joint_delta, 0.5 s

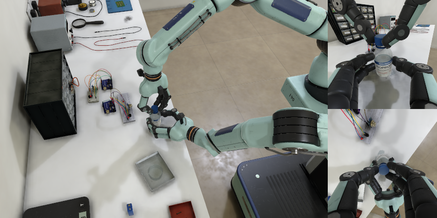R joints 15 55 21 70 158 -74 15, 722 -278 111, 1 0 -100, -90 -43 -1, 17, tips 0 -20 176, 15 21 177, -15 18 177. L joints -18 84 4 83 138 54 -117, 717 -274 41, 62 -74 -26, -77 -64 0, 40, tips 0 34 176, 15 -28 178, -15 -28 178. Torso joints 504. Camera 840 404 962, -14 -61 -78, -97 23 0

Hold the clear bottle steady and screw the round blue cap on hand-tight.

R459496415493563533971485t500521491i500484494m500486494 L500499500501500499501486t500479494i500515495m500515495 T499
